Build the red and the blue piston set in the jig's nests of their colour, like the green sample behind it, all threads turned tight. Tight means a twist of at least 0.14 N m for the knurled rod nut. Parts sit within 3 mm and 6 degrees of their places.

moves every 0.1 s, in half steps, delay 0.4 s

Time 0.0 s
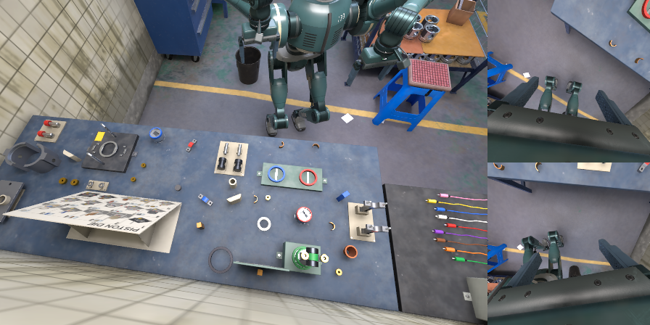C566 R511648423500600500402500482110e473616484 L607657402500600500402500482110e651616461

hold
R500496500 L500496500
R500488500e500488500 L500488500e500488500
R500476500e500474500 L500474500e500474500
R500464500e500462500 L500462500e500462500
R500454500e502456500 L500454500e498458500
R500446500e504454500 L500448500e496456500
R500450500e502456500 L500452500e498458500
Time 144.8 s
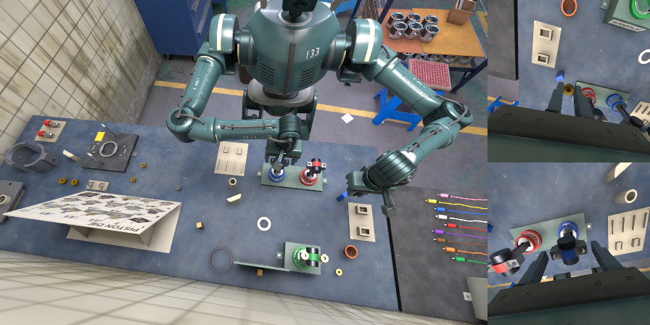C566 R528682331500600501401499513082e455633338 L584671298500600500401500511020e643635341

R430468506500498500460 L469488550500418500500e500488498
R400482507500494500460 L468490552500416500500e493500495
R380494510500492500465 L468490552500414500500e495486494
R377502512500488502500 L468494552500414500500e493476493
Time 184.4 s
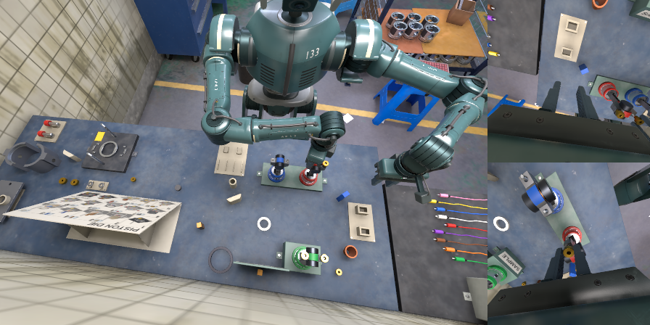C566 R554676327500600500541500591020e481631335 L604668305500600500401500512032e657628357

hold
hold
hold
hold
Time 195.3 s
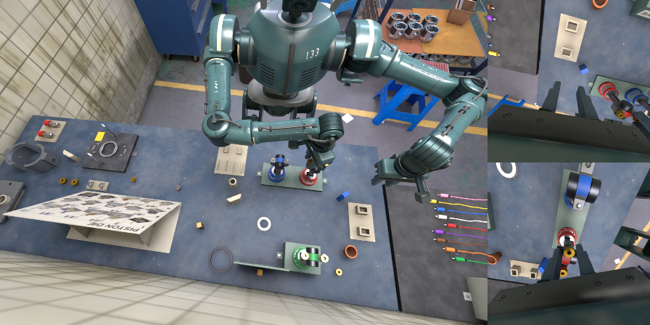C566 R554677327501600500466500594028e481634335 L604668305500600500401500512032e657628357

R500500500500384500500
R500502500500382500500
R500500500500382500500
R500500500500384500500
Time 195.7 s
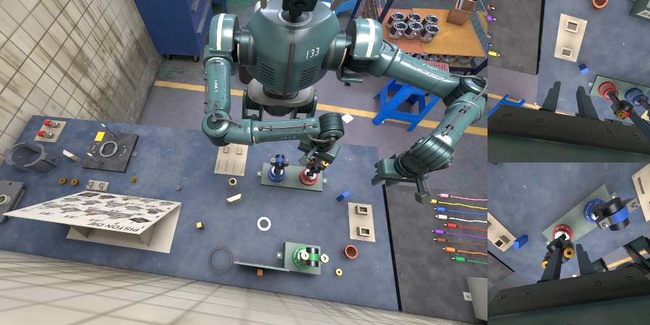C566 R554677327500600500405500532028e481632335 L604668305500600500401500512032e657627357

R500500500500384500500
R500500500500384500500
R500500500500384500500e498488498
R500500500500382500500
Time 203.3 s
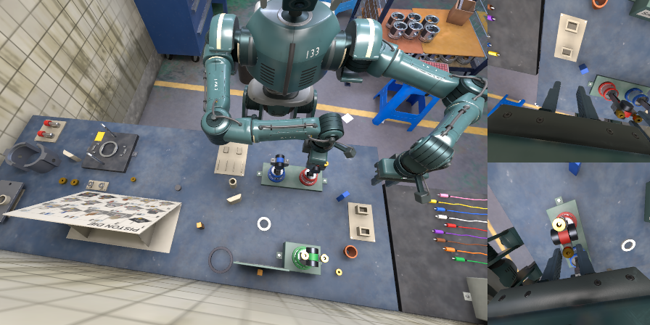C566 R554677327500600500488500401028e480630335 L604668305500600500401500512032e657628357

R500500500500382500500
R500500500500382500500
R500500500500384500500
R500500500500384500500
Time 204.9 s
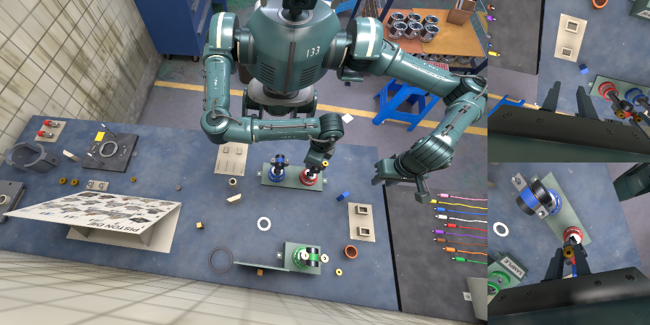C566 R554677327500600500549500587020e480629335 L604668305500600500401500512032e657627357

R500500500500618500500
R500500500500616500500
R500500500500616500500
R500500500500618500500
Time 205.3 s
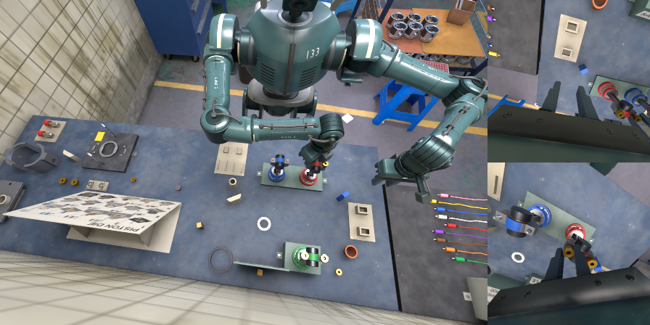C566 R554677327500600500590500544020e480628335 L604668305500600500401500512032e657628357

R500500500500618500500e502500500
R500500500500616500500
R502500500500616500500
R502500500500618500500e500500500
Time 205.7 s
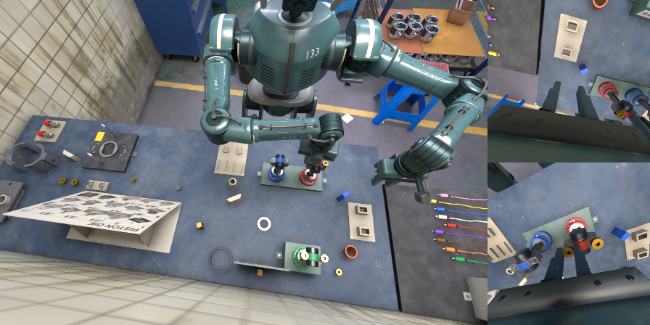C566 R554677327500600500588500452020e480630335 L604668305500600500401500512032e657628357

R500500500498618500500
R500500500498616500500
R500500498500616500500
R500500498500618500500
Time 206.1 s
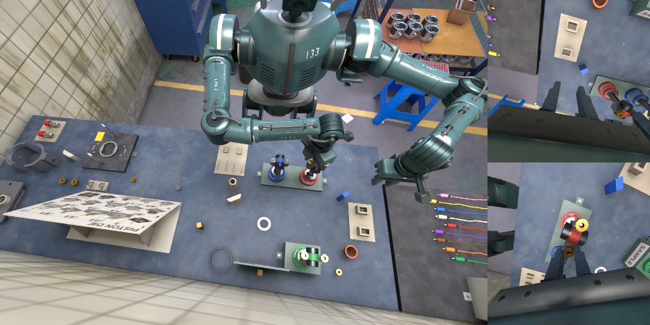C566 R554677328500600501533500406020e480630335 L604668305500600500401500512032e657628357

R500500500500618500500e498500500
R500500500500616500500
R500500500500616500500
R500500500500618500500
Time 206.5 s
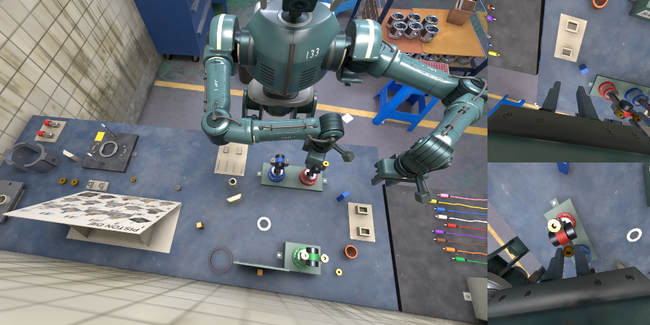C566 R554677327500600500451500413020e481631335 L604668305500600500401500512032e657628357

R500500500498618500500e500502500
R500500500498616500500
R500500500500616500500
R500500500500616500500
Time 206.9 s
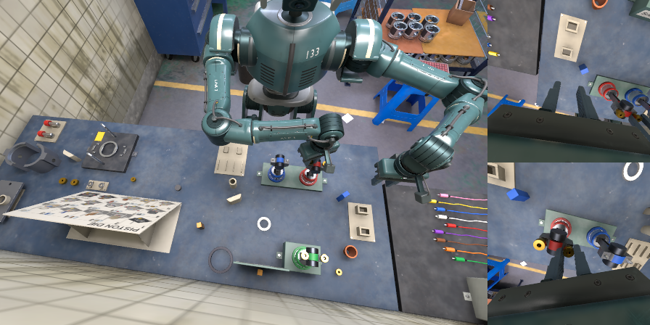C566 R554677328500600501402500479020e481631335 L604668305500600500401500512032e657628357

R500500500500618500500e500502500
R500500500500612500500
R500500498500574500500
R500500498498530500500
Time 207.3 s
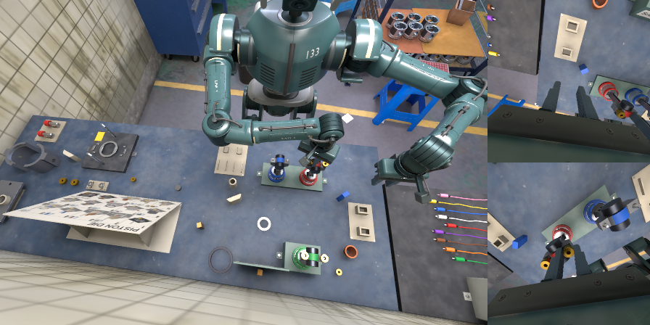C566 R554677328500600500426500567020e481633335 L604668305500600500401500512032e657628357

R500500500498506500500
hold
R500500500500500500510
R500500498500500500508
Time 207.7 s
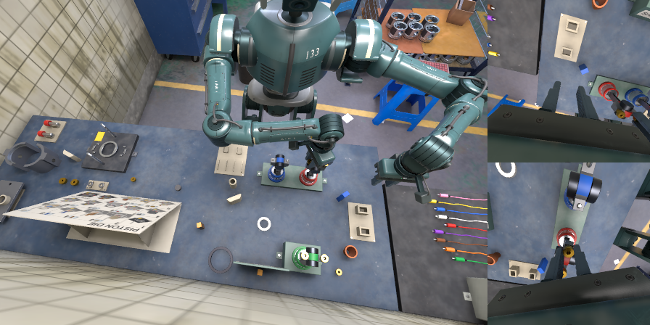C566 R554678327500600501471499596020e481634335 L604668305500600500401500512032e657628357

hold
hold
R500500500500498498500
R500500502500466500500
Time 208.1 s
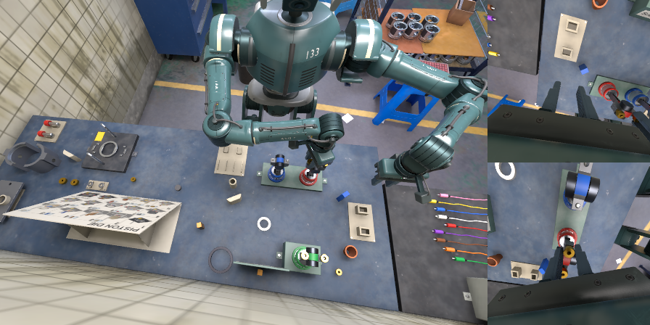C566 R554678327500600500472500596028e481634335 L604668305500600500401500512032e657628357

R500500500500422500500
R500500500500392500500
R500500500500384500500
R500500500500384500500e498486498
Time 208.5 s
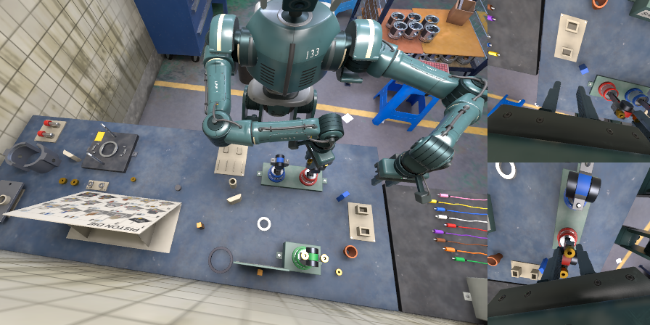C566 R554678327501600500469500595028e481634335 L604668305500600500401500512032e657628357

R500500500500384500500
R500500500500384500500
R500498500500382500500
R500500500500382502500
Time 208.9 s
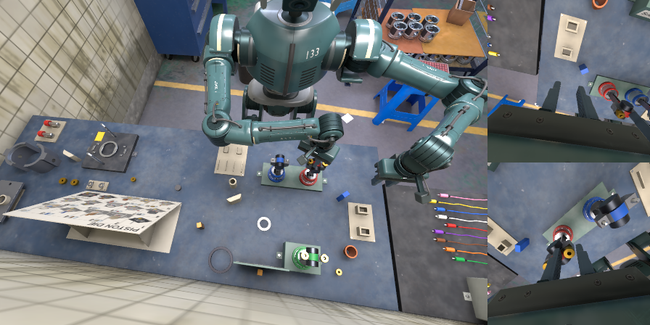C566 R554678327500600500412500547028e481633335 L604668305500600500401500512032e657628357

R500500500500384502500
R500500500502384500500
R500500500502384500500e500494500
R500500500500384500500
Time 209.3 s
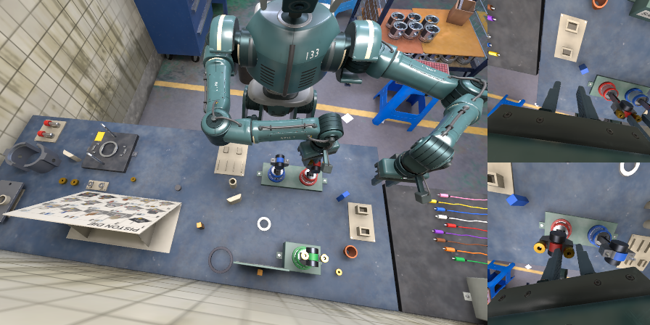C566 R554677327501600500406501465028e480631335 L604668305500600500401500512032e657629357

R500500500500382500500
R500500500500382500500
R500500500500384500500
R500500500500384500500e500494500
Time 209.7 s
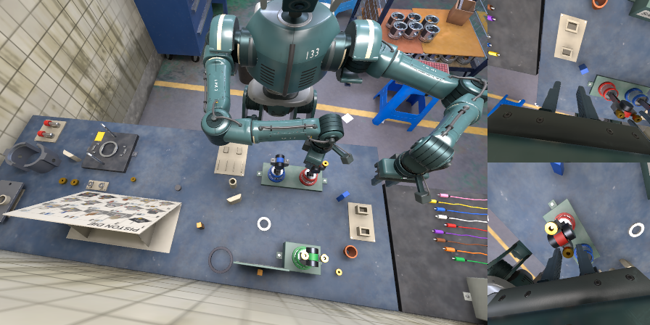C566 R554677327500600501463501407028e480631335 L604668305500600500401500512032e657629357

R500500500500384500500
R500500500500382500500
R500500500500382500500
R500500500500384500500
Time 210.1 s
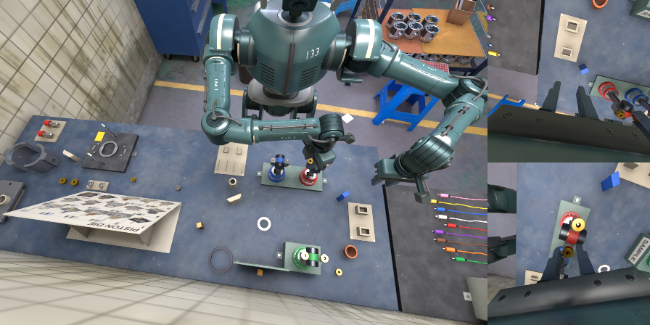C566 R554677327500600500545500411028e480630335 L604668305500600500401500512032e657628357

R500500500500384500500
R500500500500384500500e500494500
R500500500500384500500
R500500500500382500500
